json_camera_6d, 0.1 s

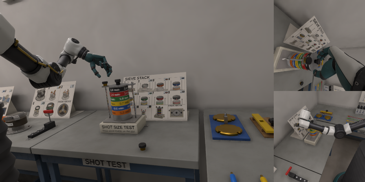R -180 -90 971, 47 84 -27, 75 -22 63, 43, tips 15 17 124, 23 76 125, 6 76 125, -10 41 66, -21 39 59. Base. Camera 367, -11 -98 -17
{"arm": {"position": [-0.180, -0.090, 0.971], "rotation": [-0.471, 0.490, 0.734, 0.750, -0.216, 0.625], "gripper": 0.043, "thumb": [0.015, 0.017, 0.124], "index": [0.023, 0.076, 0.125], "middle": [0.006, 0.076, 0.125], "ring": [-0.010, 0.041, 0.066], "little": [-0.021, 0.039, 0.059]}, "base": [0.000, 0.000, 0.000]}

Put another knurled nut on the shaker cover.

{"arm": {"position": [-0.169, -0.086, 0.936], "rotation": [-0.490, 0.492, 0.720, 0.718, -0.241, 0.653], "gripper": 0.044, "thumb": [0.015, 0.017, 0.124], "index": [0.024, 0.075, 0.125], "middle": [0.006, 0.076, 0.125], "ring": [-0.010, 0.041, 0.066], "little": [-0.021, 0.039, 0.059]}, "base": [0.000, 0.000, 0.000]}
